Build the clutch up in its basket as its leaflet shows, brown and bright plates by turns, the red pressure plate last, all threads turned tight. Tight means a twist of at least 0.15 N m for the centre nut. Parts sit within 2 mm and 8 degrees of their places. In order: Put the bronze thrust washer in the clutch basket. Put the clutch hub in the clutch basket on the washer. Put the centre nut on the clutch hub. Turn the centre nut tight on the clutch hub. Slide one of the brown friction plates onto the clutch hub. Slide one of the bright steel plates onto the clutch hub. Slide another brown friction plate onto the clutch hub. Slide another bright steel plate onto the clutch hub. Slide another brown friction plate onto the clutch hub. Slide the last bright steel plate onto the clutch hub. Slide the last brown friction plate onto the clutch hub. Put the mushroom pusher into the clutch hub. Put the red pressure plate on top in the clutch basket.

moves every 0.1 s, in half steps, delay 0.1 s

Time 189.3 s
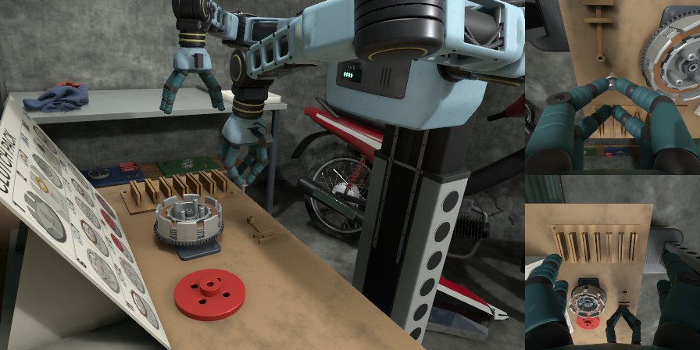C522 R463540469500600499587500550112t519434631i519566631m481566631r481434631e485498542 L491565425492599514413500451005t519510631i519489631m481493630r481505630e540490359

L397498434500502500500i500507497m500506497r500494497
L406504439t500495498i500509497m500507497r500493497
L419518447t500494497i500510496m500508497r500492496
L441524460t500493497i500511496m500509496r500491496
L466520475t500493497i500512495m500510496r500490495
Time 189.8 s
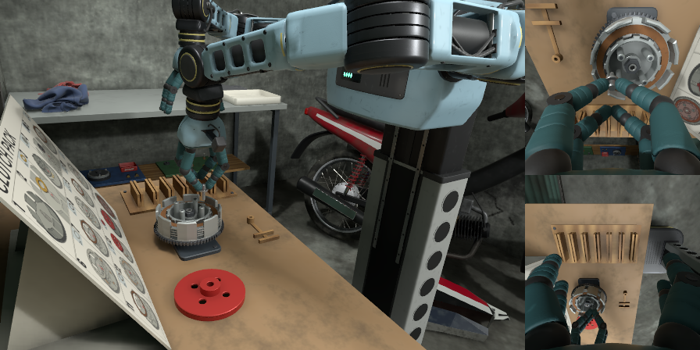C522 R463540469500600499587500550112t519434631i519566631m481566631r481434631e485498542 L471567413494599515412502453005t519510631i519489631m481493630r481505630e537495362

hold
hold
Lt500495498i500508496m500506497r500493497
Lt500497499i500505498m500503499r500496499
hold
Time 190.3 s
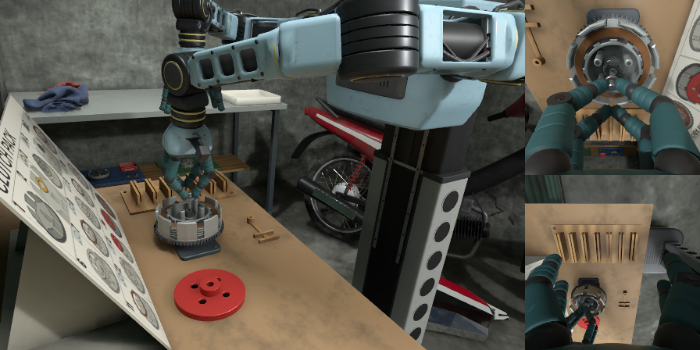C522 R463540469500600499587500550112t519434631i519566631m481566631r481434631e485498542 L469568412493599514412501452005t519510631i519488631m481492631r481505631e536496363

L502500500r500496498
L500502500m500504498
L500506500
L500508500
L502510500
L502512500
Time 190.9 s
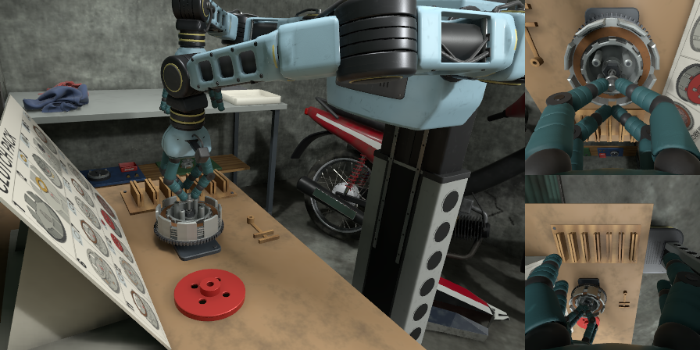C522 R463540469500600499587500550112t519434631i519566631m481566631r481434631e485498542 L469569412493599514412501452005t519510631i519488631m481492630r481505631e536497364

L502514500
L502514500
L502514500
L504512499
L504512499
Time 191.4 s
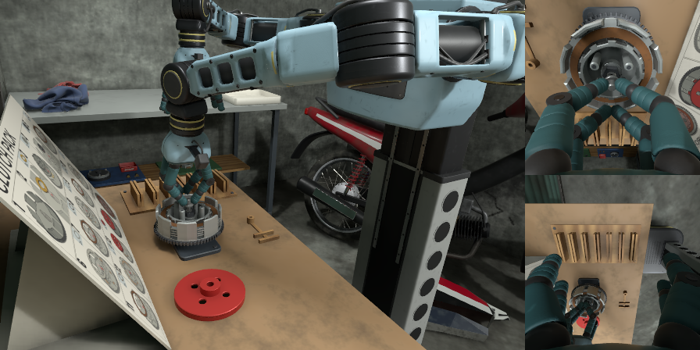C522 R463540469500600499587500550112t519434631i519566631m481566631r481434631e485498542 L469572412493599514412500452006t519510631i519488631m481492630r481505631e536499364

L504514499
hold
L502508500
hold
hold
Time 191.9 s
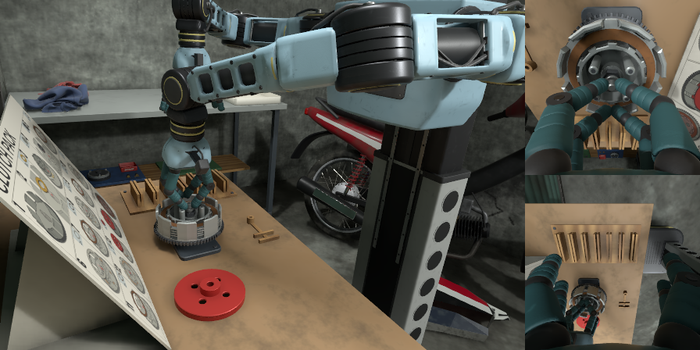C522 R463540469500600499587500550112t519434631i519566631m481566631r481434631e485498542 L469574412493599514412500452006t519510631i519488631m481492630r481505631e536500365

Li500507498m500505498r500494498
L502500500t500495498i500508496m500507497r500493497
Li500510496m500508497r500492497
hold
hold
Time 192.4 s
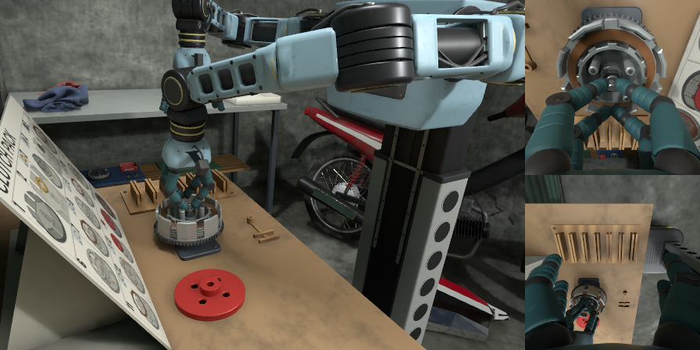C522 R463540469500600499587500550112t519434631i519566631m481566631r481434631e485498542 L469574412493599514412500452005t519510631i519488631m481492631r481504631e536500365

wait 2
Li500509497m500507497
Lt500498499i500504498m500503498r500497498
Lt500501500i500499500m500499500r500501500
Lt500503500i500498500m500498500r500503500
Lt500504500i500496500m500496500r500504500
Lt500508500i500492500m500492500r500511500
Lt500505500i500492500
